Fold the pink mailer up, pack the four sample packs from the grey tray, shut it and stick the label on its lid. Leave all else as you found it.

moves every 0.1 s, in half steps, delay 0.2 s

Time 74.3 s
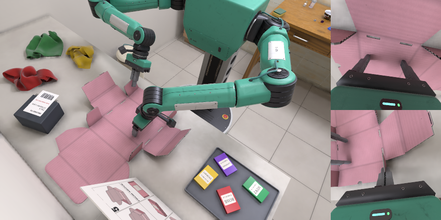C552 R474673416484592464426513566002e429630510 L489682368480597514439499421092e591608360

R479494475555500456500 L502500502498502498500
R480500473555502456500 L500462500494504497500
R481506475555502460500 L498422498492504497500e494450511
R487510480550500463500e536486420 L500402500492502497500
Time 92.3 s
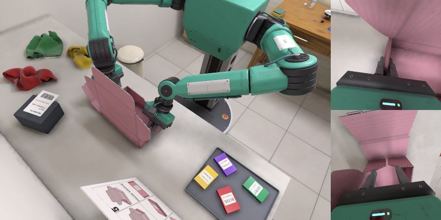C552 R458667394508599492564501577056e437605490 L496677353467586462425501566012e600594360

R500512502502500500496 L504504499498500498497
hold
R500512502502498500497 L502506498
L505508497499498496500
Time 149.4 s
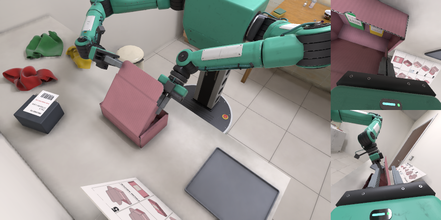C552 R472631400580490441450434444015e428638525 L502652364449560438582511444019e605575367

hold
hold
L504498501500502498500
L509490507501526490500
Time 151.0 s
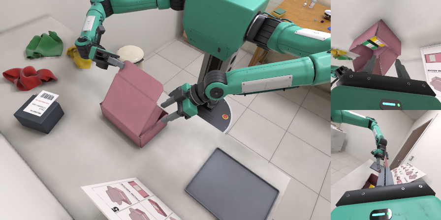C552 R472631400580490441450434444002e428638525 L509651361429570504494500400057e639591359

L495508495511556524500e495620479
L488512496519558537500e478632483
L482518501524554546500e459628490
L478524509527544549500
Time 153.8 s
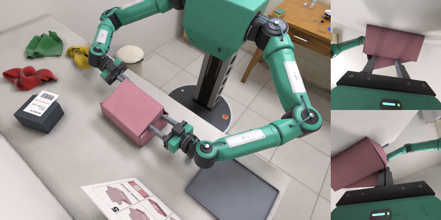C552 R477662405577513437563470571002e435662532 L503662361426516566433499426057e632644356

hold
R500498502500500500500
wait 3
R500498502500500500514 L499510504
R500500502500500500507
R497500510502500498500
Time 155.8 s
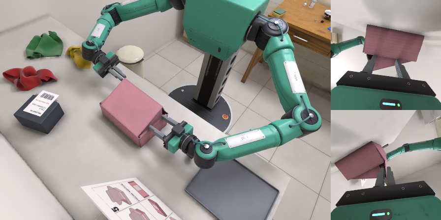C552 R467661415576513437564469571007e435660542 L503662361426516566433500425057e631645356

hold
R502500498
hold
R500498500
hold
R487492504498502516533 L502494502495500493460
R465478507495504546500 L507464497490498488460
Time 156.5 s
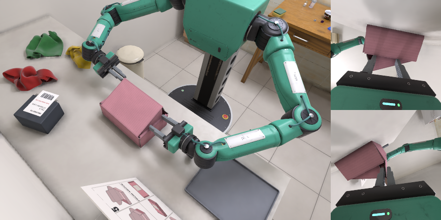C552 R467661414576513437564469571007e435660541 L503662361426516566433500425057e631645356

R448466509492506566500 L502434500483498481460
R444462512492508570500 L492430513476500474473
R440466511491508572500 L474446526476500472500
R436466509491506572500e493472503 L458472540479500475500e448428494
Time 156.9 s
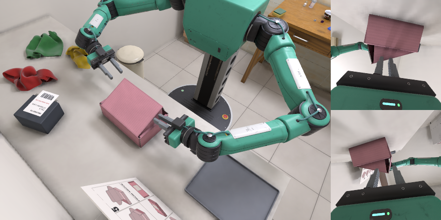C552 R457655416562540432573502568040e431647545 L503651361429533562434499425000e632632354

R435470503494508570500e491448509 L456500540483500481500e446448498
R434476498494508570500 L467520532488500486500
R424476493492508570500 L485528520493500491500
R416486481493506564500 L499528510
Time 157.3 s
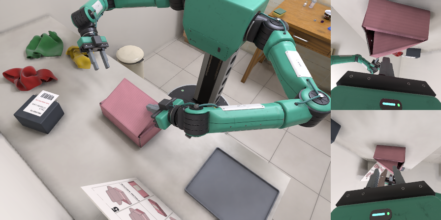C552 R442649417530562427563544563040e429636547 L494650369436551557434500425000e622620353

R403496472493506558500 L503530505498500500500
R397510460495506550500 L503534505
R394520450495506546500 L504532503
R396528448494506542500 L504528503
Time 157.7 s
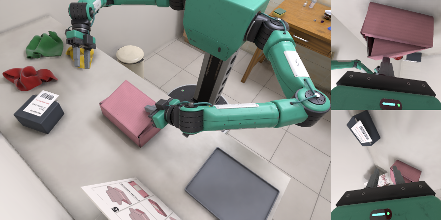C552 R420648411498564423540571559040e428634543 L494656371436553556434500425000e621622353

R408528452494506538500 L504526503
R425524461496504530500 L504522503
R453514475497502520500 L504518503
R481508489499502510500 L504514503
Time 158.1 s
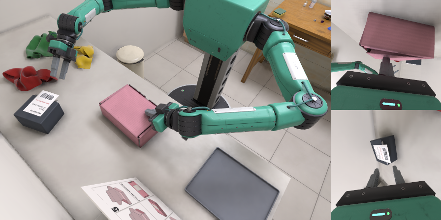C552 R400654400479559422520581555040e428637534 L494661371436553556434500425000e622625353

L504510503
hold
hold
hold
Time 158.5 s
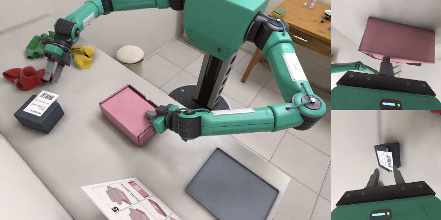C552 R397655399476557422517582555040e428638532 L494663371436553556434500425000e622626353

R502512498 L502504500
R503526494500502500500e501504494
R498530486
R493522477
R494520473
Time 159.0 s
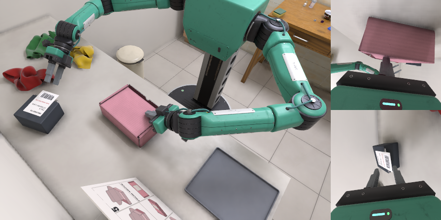C552 R397659398475557422517582555040e428638531 L494663371436553556434500425000e622626353

R494516473
R495514477
R497510481
hold
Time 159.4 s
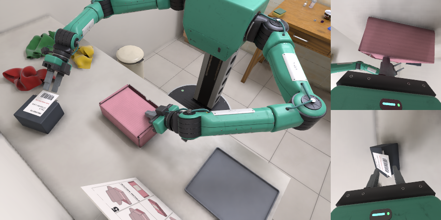C552 R395663392475557422517582555040e429640525 L494663371436553556434500425000e622626353

hold
hold
R502498500
R502498500500500500460
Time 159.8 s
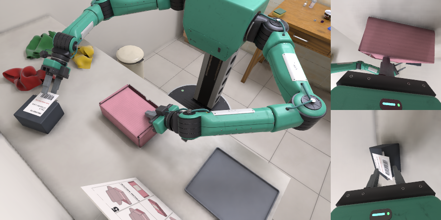C552 R395665390475557422517582555040e429641524 L494663371436553556434500425000e622626353

hold
R502498500
hold
hold
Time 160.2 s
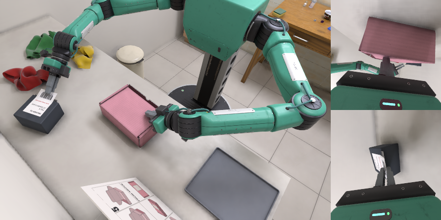C552 R395663391475556421517583554000e429640524 L494663371436553556434500425000e622626353

R502508498
R502500498
R503486496
R503468494
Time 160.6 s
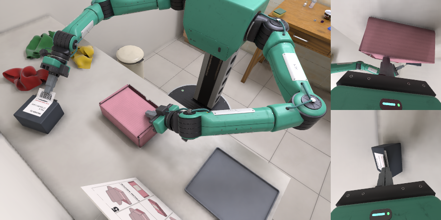C552 R394663390475556421517583554000e429640524 L494663371436553556434500425000e622626353

R501446492
R501440494
R502432500
R503428508
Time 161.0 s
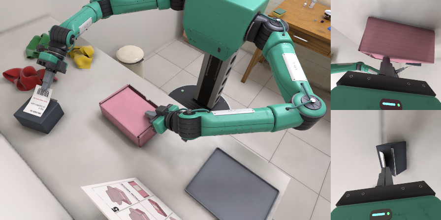C552 R394653389475557422517582555000e428636522 L494663371436553556434500425000e622626353

R509426524
R511430534
R511456524
R505486509
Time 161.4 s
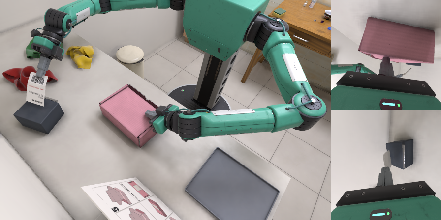C552 R396638393475557422517582554000e427630524 L494663371436553556434500425000e622626353

hold
hold
R554494506500508500500
R607490512500518500500
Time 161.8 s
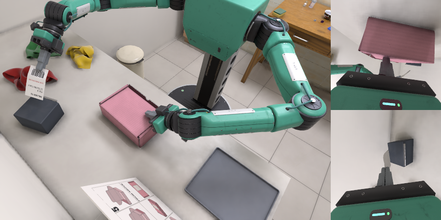C552 R396636394475557422517582555000e427630525 L494663371436553556434500425000e622626353

R627486515500522500500
R625488514500522500500
R624490512500520500500
R624490512500520498500
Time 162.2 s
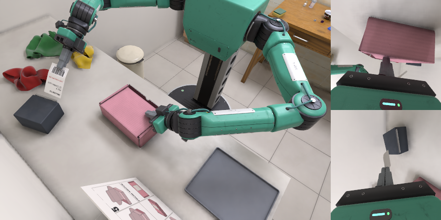C552 R421634397463557426525582551000e427629525 L494663371436553556434500425000e622626353

R625490514500522498500
R626490512502522500500
R623492502502522500500
R621494486500522500500e532482381
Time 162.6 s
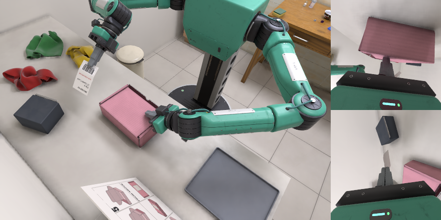C552 R448632400452557433533582546000e429628512 L494663371436553556434500425000e622626353

R615500460500514500500e545478373
R605508435e548464384
R589522420502502498500e551458398
R573536420e551466413
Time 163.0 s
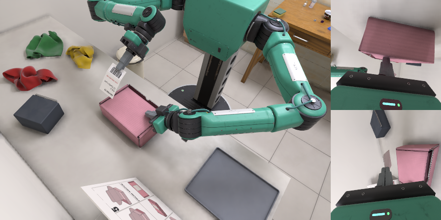C552 R472632391445557438538582542000e437622487 L494663371436553556434500425000e622626353

R542552450e532498450
R513562482
R500552500
R499532504498498500500
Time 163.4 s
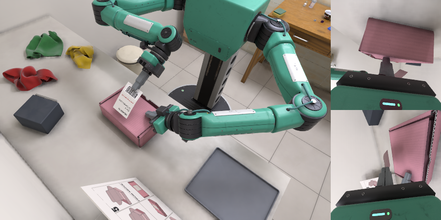C552 R482643379445558440538582543000e444620475 L494663371436552556434500425000e622626353

R505522507498498502500
R508520511497500504500
R512524516495500503500
R514526516493500505500e500500500
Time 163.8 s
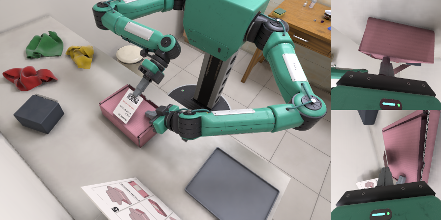C552 R483650380445556438537583542000e444624475 L494663371436553556434500425000e622626353

R512530516493500507500e503484496
R510532514491500507500e501480494 Le494498501
R508532511493500505500e503480494
R505528509495500503500e507476491
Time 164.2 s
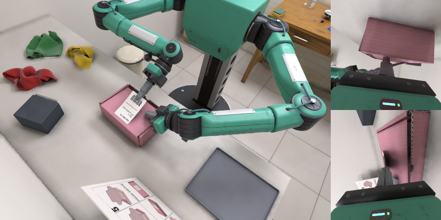C552 R486657383442550435533587537000e444622475 L494663371436553556434500425000e622626353

R505524507495500503500e507482491
R503514505e503488496 L500502502
Re500496500 L498490502
R502498502500500500500 L486476502
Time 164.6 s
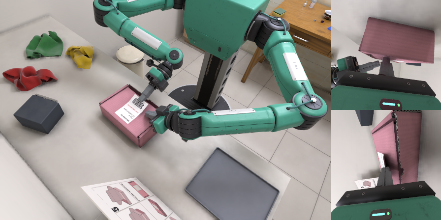C552 R487662384441546434531589534000e445618473 L494663371436553556434500425000e622626353

L449468501
L415472500
L404490504e401494514
L414506509
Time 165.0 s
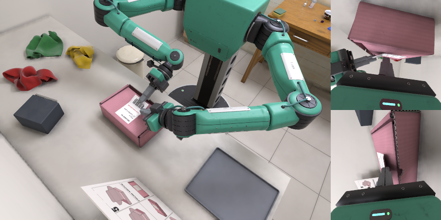C552 R487662384441546434531589534000e445617473 L484658370436553556434500425000e611624354

L449516505
L480518497
L499518496
L502514500
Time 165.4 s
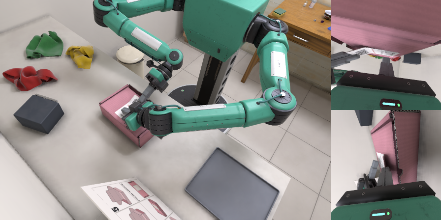C552 R487662384441546434531589534000e445617473 L471661371437553556434500425000e598625357

L503494505
L507478509
L523478526
L536492542
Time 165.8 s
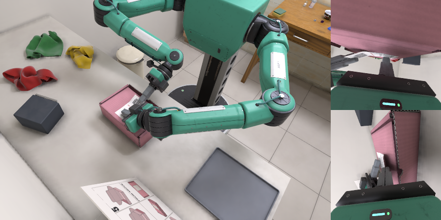C552 R487662384441546434531589534000e445618473 L472660371436553556434500425000e599625356

L531508535
R500498502 L515516518
L505522509
L501518504
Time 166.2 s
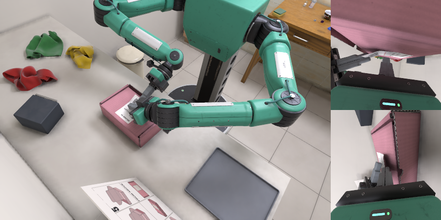C552 R487662384441546434531589534000e445618473 L478661378436553556434500425000e606625355

L502514502
R500494502498500502500
L502512502
hold
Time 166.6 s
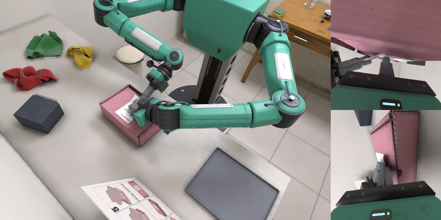C552 R487662384441546434531589535000e445618473 L478662378436552556434499425000e606626355

R500498502500500500500
hold
hold
R500498502
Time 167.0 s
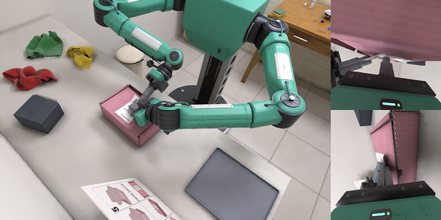C552 R487663384441547434531588535000e445618473 L478662378435552556434499425000e606626355

R500498502498500502514
R500498502498500502510
hold
R505496507
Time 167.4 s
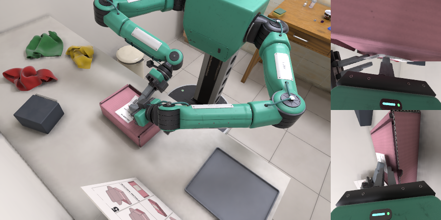C552 R487662384441546434530589534010e445618473 L478662378436552556434499425000e606626355

R509492509
R514488514498500500500e505482497
R517488521e507460495
R522482528e511448494
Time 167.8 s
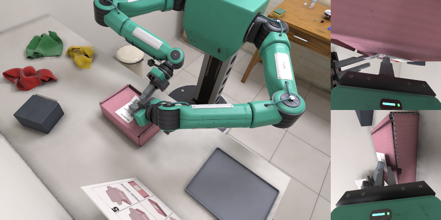C552 R488661386441545434530589534010e446616473 L478662378436552556434499425000e606626355

R528474532e515442492
R531466537e515446494 L501498504
R533456537e517438496 L505482507
R522468528e514452498 L521478525
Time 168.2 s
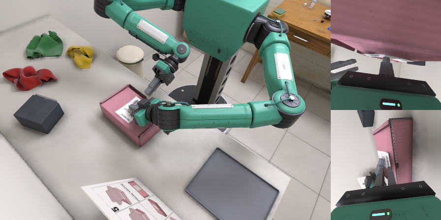C552 R494656393441545433530589533010e449604471 L478662378436552556434500425000e606626355

Re508478499 L540488546
L535504539
L519516523
L506522511
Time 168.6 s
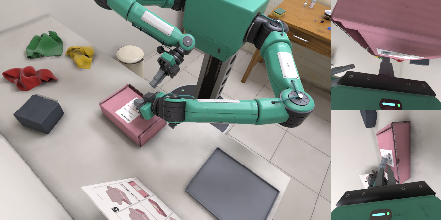C552 R497651396441545433530589533010e451597471 L484660385436553556434499425000e612623354

L501516504
L504492501
L504470499
L502464498
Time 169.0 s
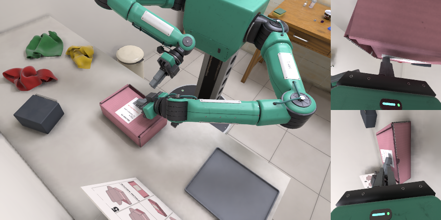C552 R497652396441545433530589533010e451597471 L485663386436553556434500425000e613624354

hold
hold
hold
hold
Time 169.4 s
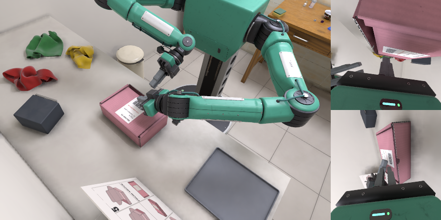C552 R497652396441545433530589534010e451597471 L485658385436553556434500425000e614622354

hold
hold
R501498504 L499498504
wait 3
R471476518500500500540 L521476479497500495540
R440454534 L541452456495500493540
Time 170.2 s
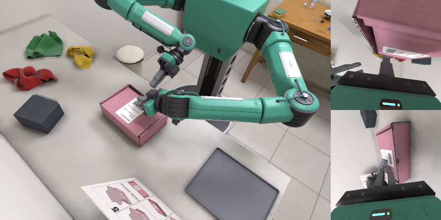C552 R497652396441545433530589534010e451597471 L485658385436553556434500425000e613622354

R431446540 L548442448493500493540
R432448538 L548446448493500493522e532464501
R430448538 L548446446493500493500e528462502
R434450537 L546448448493502493500e524466504
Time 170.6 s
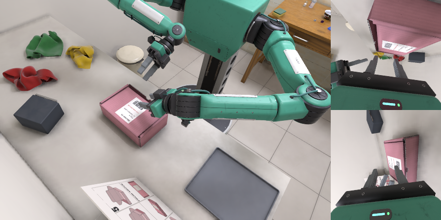C552 R483641404441545433531589534050e441591489 L495647374439559553434500425050e622614354

R445456532 L539454455495502493500e518478503
R458466524 L529464468495500493500e510482503
R476482513 L517480482
hold
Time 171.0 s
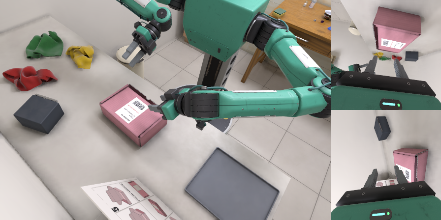C552 R471632410441546433531589534050e435589507 L504638364442564551434500425050e627608354

hold
hold
L502498502
hold
